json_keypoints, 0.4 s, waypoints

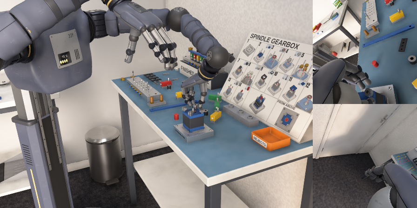R 559 -183 384, 0 0 -100, 100 0 0, 96, tips 15 -12 123, 21 106 124, 4 106 125, -13 107 122, -28 104 102. L 496 228 108, 0 0 -100, 96 -27 0, 24, tips 15 -27 125, 24 -66 126, 6 -66 126, -10 -40 66, -21 -39 59. Base. Camera 939 -806 575, -47 80 -38, 87 49 -5
{"right": {"points": [559.4, -182.9, 503.6, 501.3, -182.8, 383.6, 617.3, -182.8, 383.5], "thumb": [14.9, -12.0, 123.1], "index": [21.1, 105.6, 124.2], "middle": [3.9, 106.3, 125.3], "ring": [-12.5, 106.7, 121.6], "little": [-28.1, 104.4, 102.2]}, "left": {"points": [496.6, 228.0, 227.7, 517.1, 221.8, 107.6, 475.2, 233.7, 107.7], "thumb": [15.1, -27.4, 124.7], "index": [23.9, -65.8, 125.5], "middle": [5.9, -66.1, 125.8], "ring": [-9.7, -40.1, 65.8], "little": [-21.4, -39.1, 59.2]}, "base": [0.0, 0.0, 0.000]}

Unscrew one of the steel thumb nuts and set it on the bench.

{"right": {"points": [559.5, -183.1, 503.4, 501.4, -183.0, 383.5, 617.4, -183.0, 383.4]}, "left": {"points": [496.8, 227.8, 227.7, 509.1, 224.7, 107.7, 483.5, 230.5, 107.8], "thumb": [15.2, -36.1, 124.7], "index": [23.9, -55.9, 125.7], "middle": [5.9, -56.1, 125.9], "ring": [-9.7, -40.2, 65.4], "little": [-21.3, -39.1, 59.3]}}
